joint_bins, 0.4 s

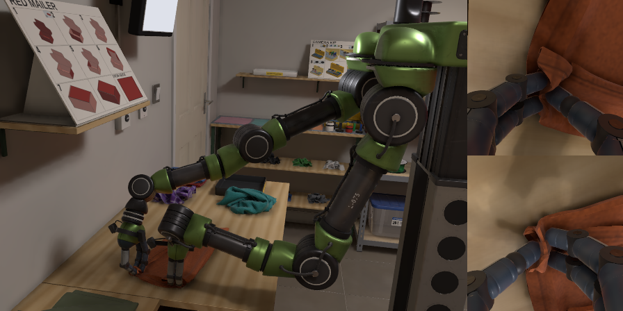R joints -22 58 16 31 -57 118, 697 72 20, -7 -10 -99, -31 -94 12, 2, tips 0 -11 145, 12 9 146, -12 7 147. L joints -3 13 92 45 -90 104, 568 101 21, 9 -10 -99, 11 -99 11, 0, tips 0 9 146, 12 -6 147, -12 -8 146. Torso joints 582. Base. Camera 266 1130 678, 14 -95 -27, -99 -16 4

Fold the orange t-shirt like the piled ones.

129 114 161 125 112 137 0 128 128 128 128 128 128 128 128 128 127 127 133 128 127 130 1 128 128 128 128 128 128 128 128 128 128 128 128 128
